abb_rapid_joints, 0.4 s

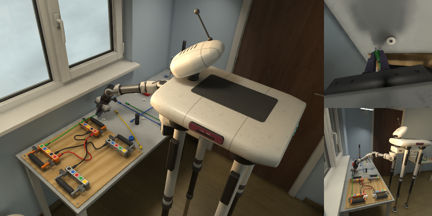R joints 54 89 -103 86 -87 53 122, 870 -56 46, 33 26 -91, -94 7 -32, 12. Torso joints 579. Base. Camera -239 837 1155, 44 -67 -60, -80 -59 7
MoveAbsJ [53.8,89.3,-102.5,85.8,-86.7,53.0,122.3], vmax, fine, tool0;
g_MoveTo 12.3;
Set_torso [579.2];
Set_base [0.0,0.0,0.0];

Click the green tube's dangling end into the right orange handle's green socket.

MoveAbsJ [51.3,93.8,-103.9,88.1,-90.0,55.1,128.7], vmax, fine, tool0;
g_MoveTo 0.3;
Set_base [0.0,-0.1,0.0];
